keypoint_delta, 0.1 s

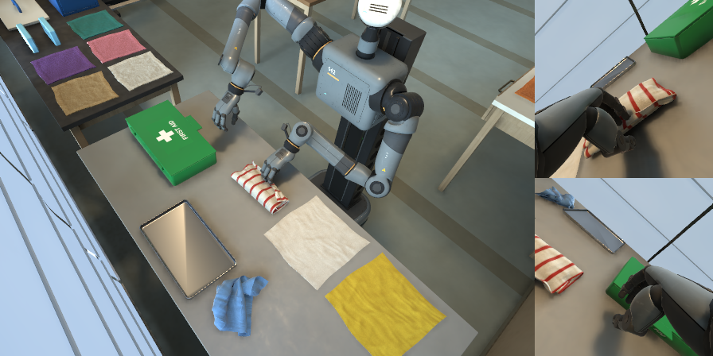R -130 959 996, 0 100 -1, -72 -1 -69, 30, tips 16 24 123, 26 70 124, 6 70 125, -15 70 121. L 43 1064 826, -13 99 -10, 75 17 64, 30, tips 17 -23 124, 26 -70 125, 6 -70 124, -15 -70 121. Base. Camera 1106, 2 80 60, 100 -3 0

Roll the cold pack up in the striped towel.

R500500500497500497503500503t500500500i500500500r500500500 L503503503505501504498500498t500500500i500499500m500500500r500500500 B500500500
